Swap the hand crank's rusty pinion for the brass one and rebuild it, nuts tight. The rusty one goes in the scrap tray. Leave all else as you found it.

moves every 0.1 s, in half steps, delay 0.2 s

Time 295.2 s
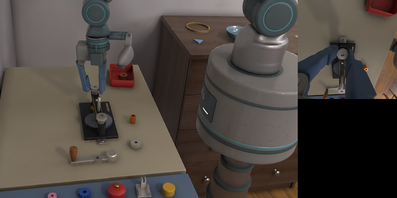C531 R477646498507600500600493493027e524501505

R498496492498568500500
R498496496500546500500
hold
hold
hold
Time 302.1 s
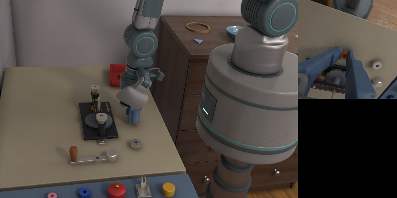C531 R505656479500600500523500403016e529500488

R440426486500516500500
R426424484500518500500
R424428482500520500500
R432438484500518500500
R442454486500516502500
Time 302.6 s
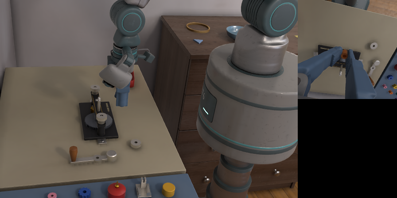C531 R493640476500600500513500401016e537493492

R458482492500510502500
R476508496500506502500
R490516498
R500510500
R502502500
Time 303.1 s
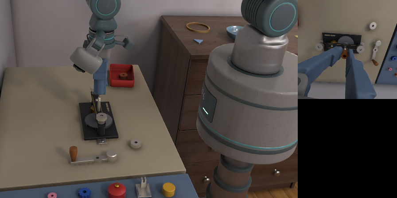C531 R480632473500600500501500400016e536493493

hold
hold
R502498502
hold
hold
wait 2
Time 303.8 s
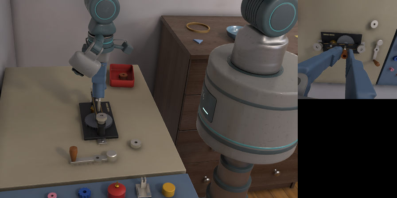C531 R479634473500600500500500400016e535494492

R502498502
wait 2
R502498502498500500500
R504500504496500500500
R504504504
R502506504500500500500
R502508502504502500500
R502508500506500500500
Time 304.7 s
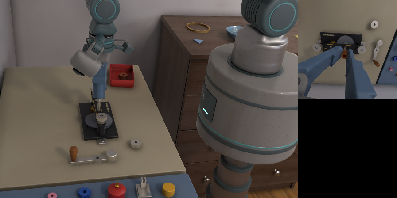C531 R479635473500600499500499400016e535494493

R502512500506500500500
R502510500504500500500
R502506500
R502502502
R502502502
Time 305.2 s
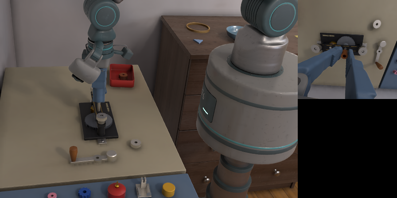C531 R479638473500600503500503400016e533496491

R500500502
hold
R502500502
R504498502
hold
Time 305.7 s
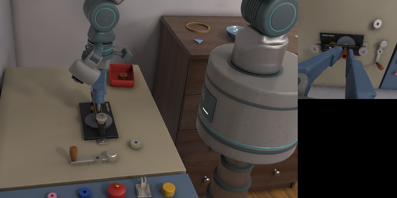C531 R479638473500600503500503400016e532497491

R502498504
hold
R502498504496500500500
R502498504494500500500
R502500502494500500500
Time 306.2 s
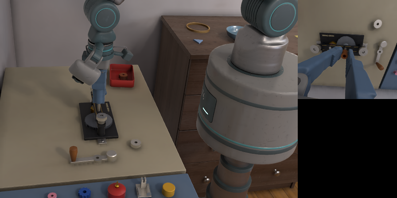C531 R479638473500600502500502400016e532497491

R502504502496500500500
R502508502
R502510502
R502508502
R502508502
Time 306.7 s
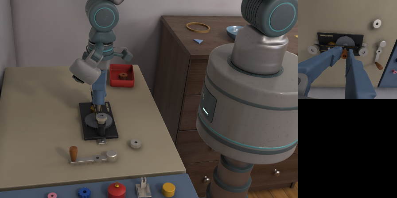C531 R479640473500600498500498400016e532497492

R502508502
R502508502
R502508502
R502508502
R502508502
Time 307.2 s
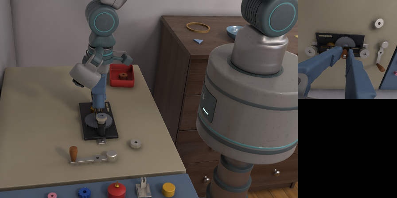C531 R479643473500600498500498400016e530499491

R502506502
R502506502
R502508502
R502506502500500500510
R502502502
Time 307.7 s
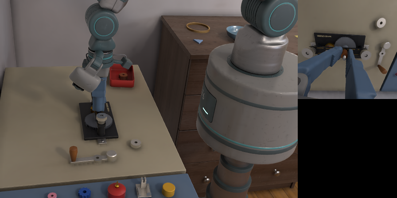C531 R479645473500600498500498400016e528500491

hold
hold
hold
hold
R502492500
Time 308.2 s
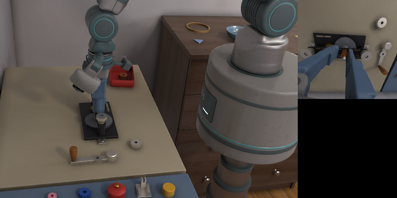C531 R479646473500600498500498400026e528501491

R502482498
R502468500
R502458500
R502448502
R502446498
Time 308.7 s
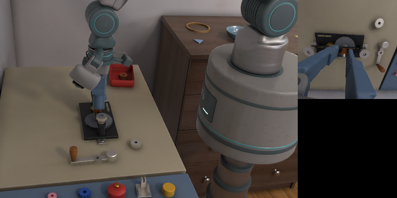C531 R479642473500600498500498400026e530499491

R506452486500498500500
R512464468500492500504
R522492442502486500500
R532518418502482500507
R539536404500480500500
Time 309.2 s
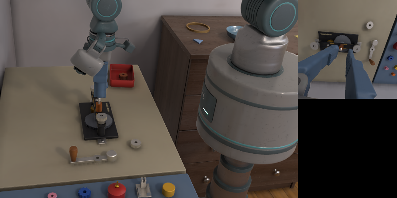C531 R481631468500600498504498400026e537493492

R539540400500478500500
R539544400500478500500
R537546406500480500503
R528550430498486500500
R518550458498490500500
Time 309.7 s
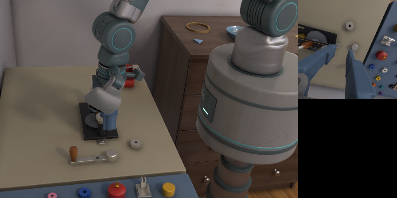C531 R490641443500600500522500402036e537499476

R508540484
R504524496
R502510502
hold
hold
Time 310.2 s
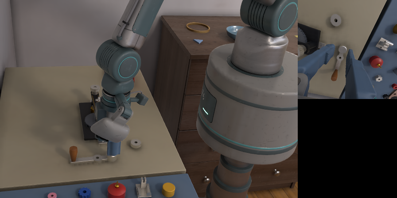C531 R493652435500600500528500404036e534507467

R502498502
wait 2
R500514502500502500500
R500530500500504500500
R502534500
R502524502498502502493
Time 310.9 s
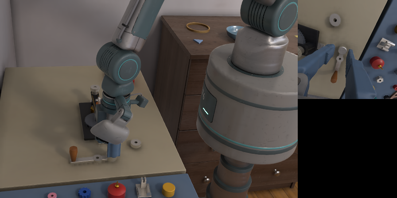C531 R493654435500600500527500404036e533508466

R502512504498500502500
R502504506
R500500506
R500498506
hold
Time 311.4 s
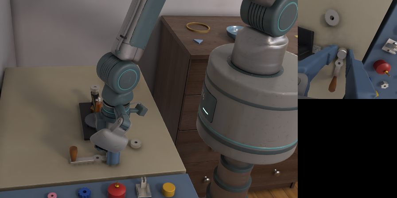C531 R493659435500600499526500403029e531512464

hold
R502496502500500500484
hold
hold
hold
hold
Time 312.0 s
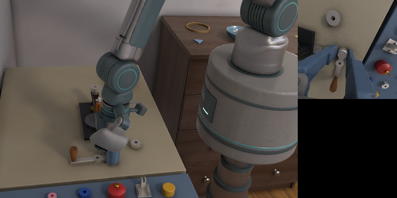C531 R493659436500600499526500403027e530512464

hold
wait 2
R502490502
R502480502
R502464502
R502450506
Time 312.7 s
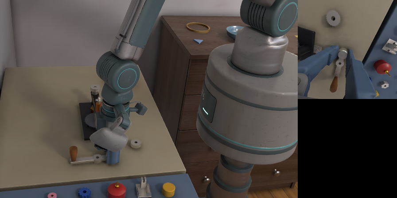C531 R493658436500600499526500403026e531511465

R498434520
R496428542
R494432572
R493440596
R491446608
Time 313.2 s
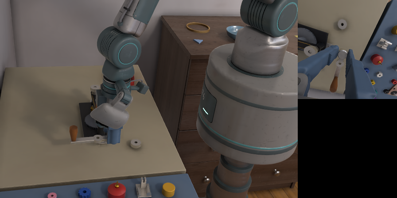C531 R492644441500600499526499404026e536502471

R489448608
R491454602
R493464590
R494490564
R496514540
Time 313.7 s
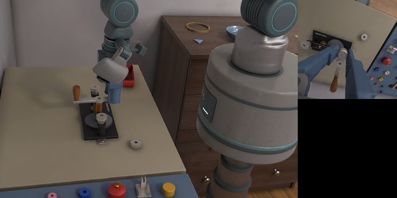C531 R490632467500600499526499403026e541491489

R498522516
R500512506502500500500
hold
R504498500
R502498500
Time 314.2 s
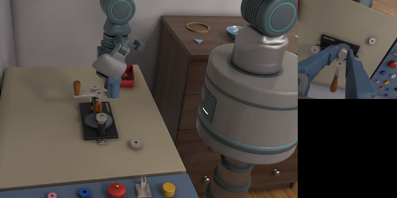C531 R489634475500600500526500403026e539491493

hold
hold
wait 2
R504500502
R504502502500500502500
R502506500502500502500
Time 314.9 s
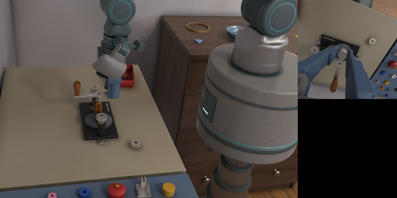C531 R489634474500600500526500403026e539491493

R502506500504500502500
R502508500506500502500
R502508500506500502500
R502508500506500502500
R502508502506500502500
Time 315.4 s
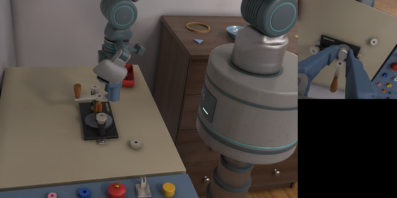C531 R489637474499600503526503403026e538492491

R502504502504500502500
R502502502
hold
hold
R502498502
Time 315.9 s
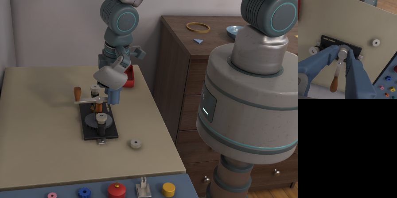C531 R489639474498600507526507404026e537494489

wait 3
R502500504498500500500
R502500504496500498500
R502500504492500496500
R502500502490502496500
R502500502492502498500
hold
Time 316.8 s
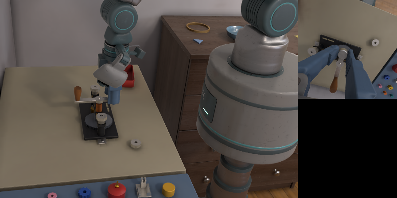C531 R489639474499600502527502404026e537494491

hold
hold
R502500502
R502502502
R502502502
R502502502500500500510
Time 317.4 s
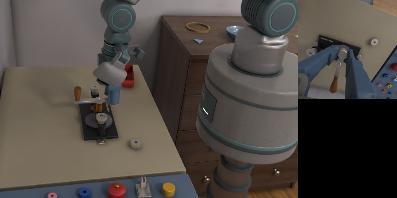C531 R489639474500600500526500403026e536494492

hold
hold
hold
hold
hold
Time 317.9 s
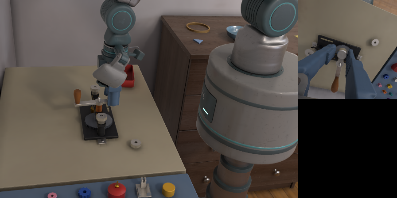C531 R489640475500600500526500403036e535494492

R502492498
R502484496
R502470498
R504460498
R512458488500494500500
R524468472498486500500
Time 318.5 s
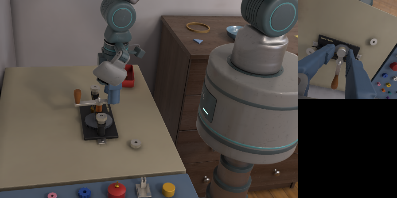C531 R489638474500600500526500403036e537493492

R540494448496474498500
R556522428494464498500
R565540414494460496500
R565544416494460496500
R552554432494466496500
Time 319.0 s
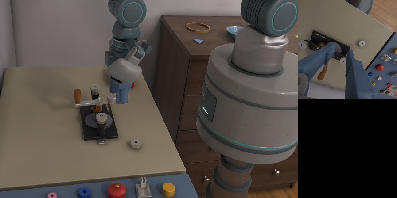C531 R497634464501600498542498409036e543490488

R538562452494476498500
R520558476496488498500
R508544494
R502530502
R502520504
